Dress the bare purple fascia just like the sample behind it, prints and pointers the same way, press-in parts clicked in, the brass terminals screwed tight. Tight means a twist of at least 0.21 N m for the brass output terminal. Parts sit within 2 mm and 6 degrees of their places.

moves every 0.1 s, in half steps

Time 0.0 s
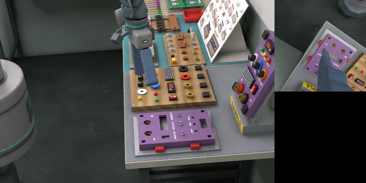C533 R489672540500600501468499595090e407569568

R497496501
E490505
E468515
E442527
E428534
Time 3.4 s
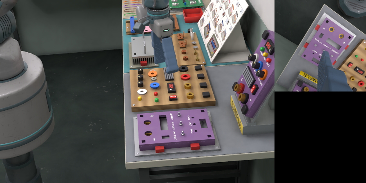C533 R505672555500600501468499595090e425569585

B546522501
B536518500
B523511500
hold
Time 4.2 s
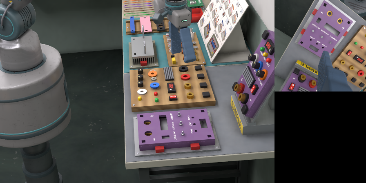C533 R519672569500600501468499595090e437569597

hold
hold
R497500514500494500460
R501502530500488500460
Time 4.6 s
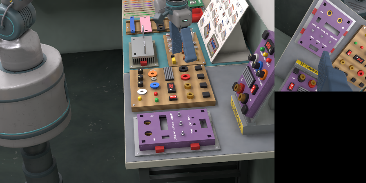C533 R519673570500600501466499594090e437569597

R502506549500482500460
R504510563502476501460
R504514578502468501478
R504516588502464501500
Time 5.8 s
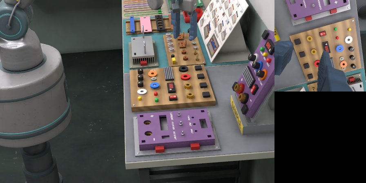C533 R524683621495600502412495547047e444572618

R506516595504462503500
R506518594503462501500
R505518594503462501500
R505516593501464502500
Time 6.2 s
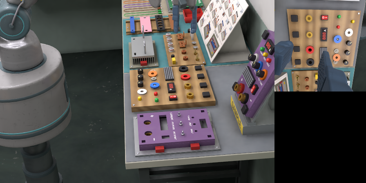C533 R525688641493600501403493521047e448576627

R504514583500466502500
R503512570500472502500
R503508550502478500500
R499506534502486500500
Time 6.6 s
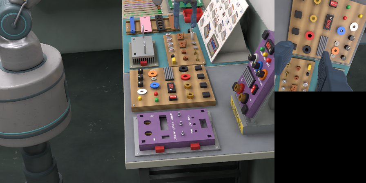C533 R526690655491600499400491502047e451581635

R498500518502492500500
hold
hold
hold
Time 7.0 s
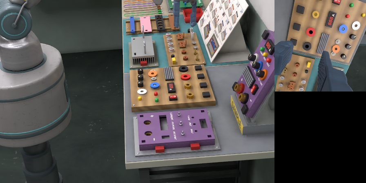C533 R527691658491600500400491497047e451581636

R498498498
hold
R496496498
hold
hold
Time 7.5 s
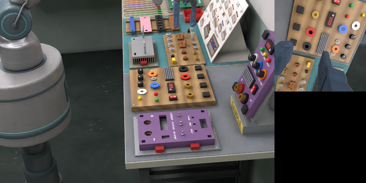C533 R526691658491600500400491497047e451581636

hold
hold
R498504500
R498514500e506522502
R498526500e504536502
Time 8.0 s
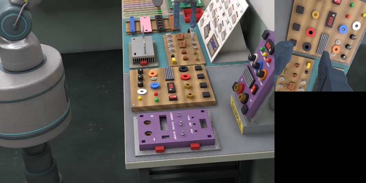C533 R526693658491600500400491497047e451582636

R498536500e504546502
R498542500e506548502
R496550500e508550502
R496546500e506550502
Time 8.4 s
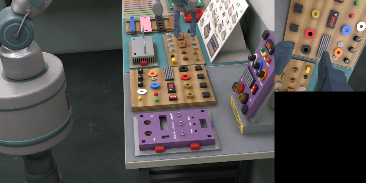C533 R526703658491600500400491497047e452591636

R498542500e506550502
R498540500e506550502
R498542498e506550502
R498542498e506550502
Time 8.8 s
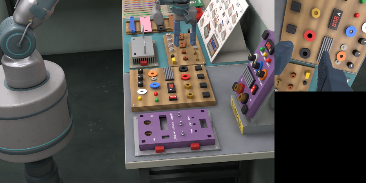C533 R526712658491600500400491497047e452600636

R498540500e504548502
R498540500e504548502
R498540500e504548502
R498538500e504548502
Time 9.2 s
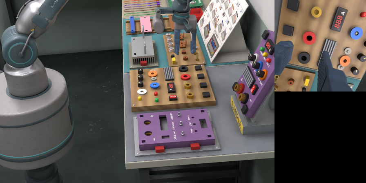C533 R526722658491600500400491497047e452609636

R498538500e504548502
R498540500e504550502
R498544500e506552502
R498542500e504550502
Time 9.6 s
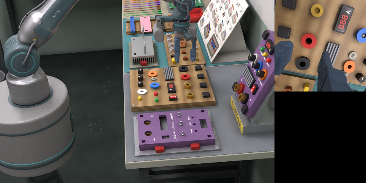C533 R526731658491600500400491497047e452619636

R498540500e504548502
R498540498e504548502
R498538498e504548500
R498530500e500546500
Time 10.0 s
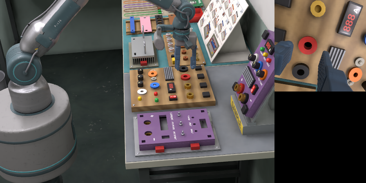C533 R526739658491600500400491497047e452628636

R498518500e500532500
hold
hold
hold
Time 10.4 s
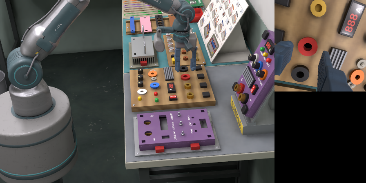C533 R526741658491600500400491497047e451631636

hold
hold
R500504496
R502512492
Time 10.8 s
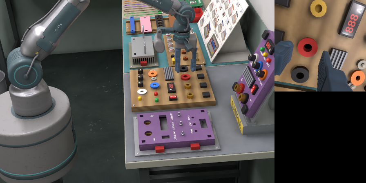C533 R527742657491600500400491497047e451631635

R502520494
R500524498
R500528500
R500530500
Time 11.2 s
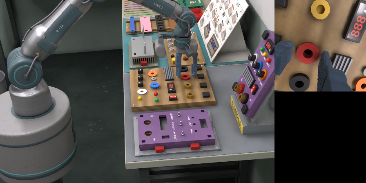C533 R527747657491600500400491497047e454634636

R500522500
R502510500
R500502500
hold
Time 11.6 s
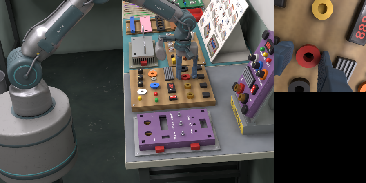C533 R528750657491600500400491497046e455635636

hold
hold
R498502500498500502482
hold
hold
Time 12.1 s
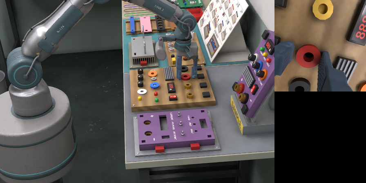C533 R528750657492600499400492497045e455635636

hold
R496502500500500500500
hold
hold
hold
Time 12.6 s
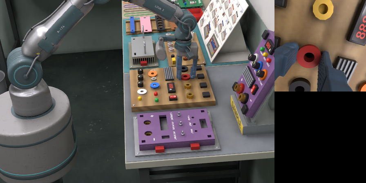C533 R528750657491600499400491497039e455635636

R496490500
R494476496
R487464478
R473460453
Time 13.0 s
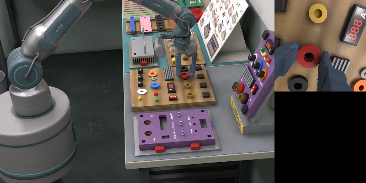C533 R526745654491600499400491497039e453633635

R460464429
R449472410
R443478402
R443482398
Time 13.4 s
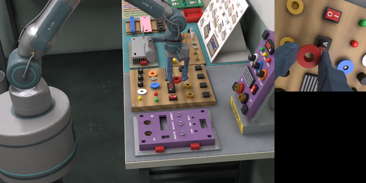C533 R517740638492600500400492497039e444623626

R443484398
R443486398
R443488400
R443492398
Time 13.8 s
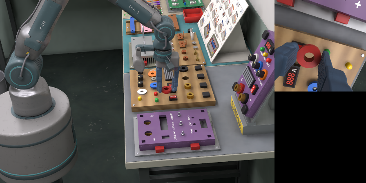C533 R504738614492600500400492497039e435616616

R441494398
R441494398
R443496400
R445502402
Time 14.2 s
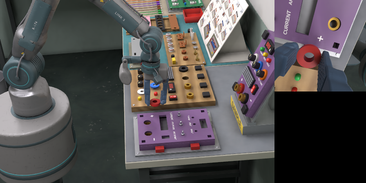C533 R493737593492600500400492497039e428612608

R452508415
R460512433
R475514459
R487514480
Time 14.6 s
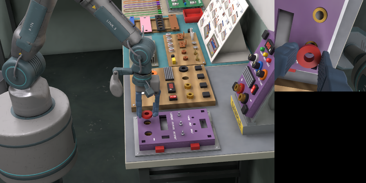C533 R486740581492600500400492497039e425611602

R496510492
R498502498
hold
hold
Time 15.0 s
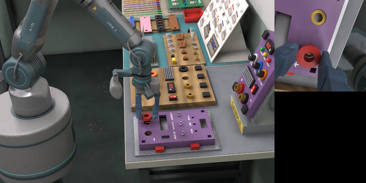C533 R486741580491600499400491497039e426612602

R498498502
hold
R498498504
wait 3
R500502500
